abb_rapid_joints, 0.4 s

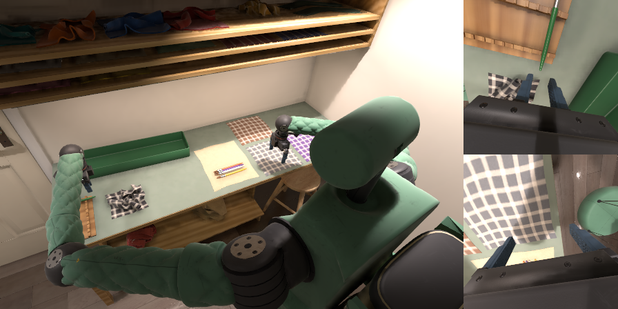R joints 51 65 -63 117 72 -89 -36, 647 -363 109, 0 0 -100, -100 9 0, 110. L joints 59 48 -55 66 67 -91 -84, 915 562 97, 0 0 -100, 100 -10 0, 32. Torso joints 702. Base. Camera -77 426 1045, 61 -41 -68, -52 -85 4
T_ROB_R: MoveAbsJ [50.7,64.6,-62.5,117.4,71.8,-89.1,-35.7], vmax, fine, tool0;
T_ROB_R: g_MoveTo 110.0;
T_ROB_L: MoveAbsJ [59.1,48.2,-54.7,66.1,67.3,-91.4,-84.2], vmax, fine, tool0;
T_ROB_L: g_MoveTo 31.6;
Set_torso [701.5];
Set_base [0.0,0.0,0.0];

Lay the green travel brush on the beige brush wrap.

T_ROB_L: MoveAbsJ [59.5,47.7,-54.1,55.8,66.6,-88.1,-93.5], vmax, fine, tool0;
